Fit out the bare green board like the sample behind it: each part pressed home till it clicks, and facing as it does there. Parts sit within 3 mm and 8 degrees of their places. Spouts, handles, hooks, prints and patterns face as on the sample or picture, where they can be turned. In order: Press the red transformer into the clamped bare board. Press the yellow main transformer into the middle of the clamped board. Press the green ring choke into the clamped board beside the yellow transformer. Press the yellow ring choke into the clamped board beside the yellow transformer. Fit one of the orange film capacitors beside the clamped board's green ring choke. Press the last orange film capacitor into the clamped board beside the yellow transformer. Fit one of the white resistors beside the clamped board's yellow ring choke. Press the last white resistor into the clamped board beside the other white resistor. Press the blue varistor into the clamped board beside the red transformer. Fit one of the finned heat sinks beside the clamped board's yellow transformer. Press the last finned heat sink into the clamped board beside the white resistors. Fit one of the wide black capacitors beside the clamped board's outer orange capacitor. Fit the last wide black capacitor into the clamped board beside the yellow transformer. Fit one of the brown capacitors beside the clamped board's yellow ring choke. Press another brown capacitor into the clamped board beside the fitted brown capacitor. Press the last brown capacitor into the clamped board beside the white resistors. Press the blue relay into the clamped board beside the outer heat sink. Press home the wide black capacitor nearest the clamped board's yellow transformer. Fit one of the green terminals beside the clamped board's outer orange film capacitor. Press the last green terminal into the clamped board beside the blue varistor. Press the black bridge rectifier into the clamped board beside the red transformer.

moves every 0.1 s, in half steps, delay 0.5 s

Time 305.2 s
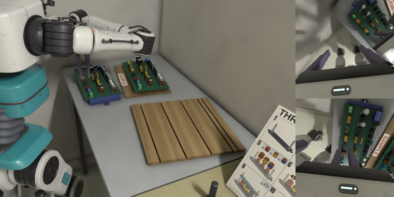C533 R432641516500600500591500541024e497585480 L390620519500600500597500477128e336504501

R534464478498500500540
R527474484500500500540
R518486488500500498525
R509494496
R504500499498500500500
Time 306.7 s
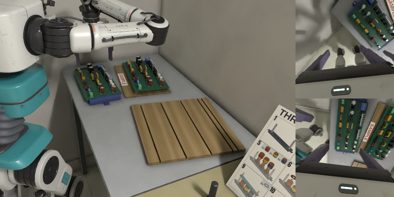C533 R446621507500600500591500541128e507572468 L390620519500600500597500477128e336504501

hold
hold
hold
hold
hold
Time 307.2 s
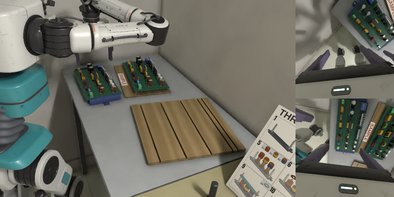C533 R446621507500600500591500541128e507572468 L390620519500600500597500477128e336504501

done
